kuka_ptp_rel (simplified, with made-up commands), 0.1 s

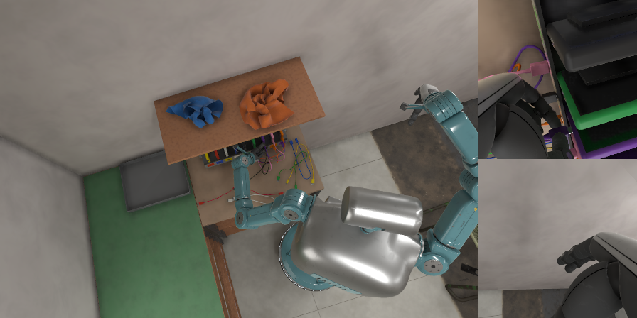R joints 136 6 -80 61 -90 102 -125, 472 -23 654, 0 0 -100, 100 0 0, 96, tips 15 -12 123, 21 106 124, 4 106 125. L joints -22 31 34 94 81 -61 123, 369 486 95, 93 -36 -9, 12 6 99, 1, tips 17 -35 106, 18 -58 108, 7 -45 64. Torso joints 407. Base. Camera -202 248 1653, 27 21 -94, 39 -92 -9

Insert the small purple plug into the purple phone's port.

R: PTP_REL {A1 -0.01, A2 -0.07, A3 -0.02, A4 -0.10, A5 -0.01, A6 -0.01, A7 -0.04}
L: PTP_REL {A1 0.48, A2 0.61, A3 -0.13, A4 -0.75, A5 0.73, A6 -1.06, A7 1.26}
L: GRIP(0.0)
L: SET_thumb({thumb_x -0.1, thumb_y -2.1, thumb_z -1.0})
L: SET_index({index_x 0.0, index_y 1.0, index_z -1.0})
